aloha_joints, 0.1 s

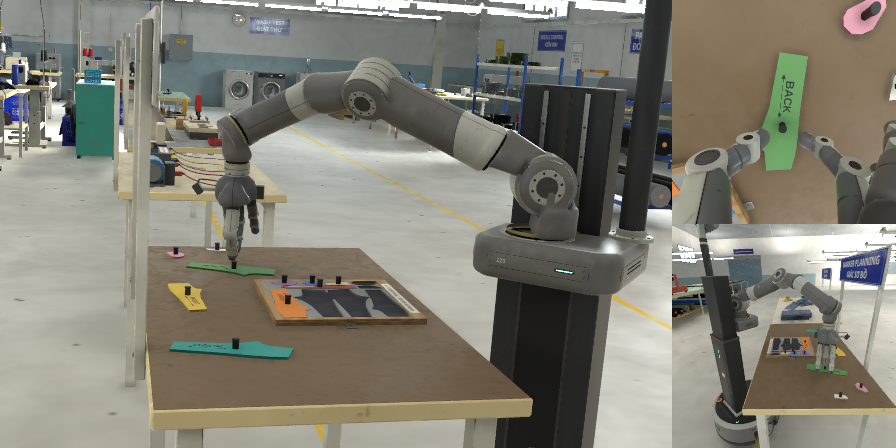R joints 64 61 -40 64 12 77 30, 119 -708 58, -6 -3 -100, -88 -46 7, 37, tips 0 -31 176, 30 124 157, 0 29 178, -30 124 157. Torso joints 747. Base. Camera 1814 552 524, -85 -49 -19, -51 86 6
[1.116, 1.061, -0.695, 1.108, 0.213, 1.342, 0.517, 0.24, 0.000, -0.031, 0.176, 0.030, 0.124, 0.157, 0.000, 0.029, 0.178, -0.030, 0.124, 0.157, 0.747, 0.000, 0.000, 0.000]

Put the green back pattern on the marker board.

[1.116, 1.062, -0.695, 1.109, 0.216, 1.339, 0.518, 0.21, 0.000, -0.027, 0.176, 0.030, 0.124, 0.157, 0.000, 0.025, 0.178, -0.030, 0.124, 0.158, 0.747, 0.000, 0.000, 0.000]
